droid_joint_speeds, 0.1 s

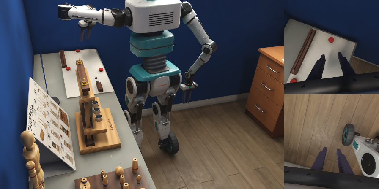R joints -40 26 -16 76 -163 31 14, 20 -341 467, 0 0 -100, 0 100 0, 36. L joints 105 67 -114 119 -112 73 -103, 477 342 951, 35 14 -93, 36 -93 0, 46. Torso joints 397. Base. Camera -1486 858 1728, 75 -39 -54, -45 -89 3

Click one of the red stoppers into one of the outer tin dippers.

[0.00, 0.00, 0.00, 0.00, 0.00, 0.00, 0.00, 0.72, -0.38, -0.33, -0.05, -0.77, -0.07, -0.48, -0.25, 0.64, 0.000, 0.000, 0.000, 0.00]
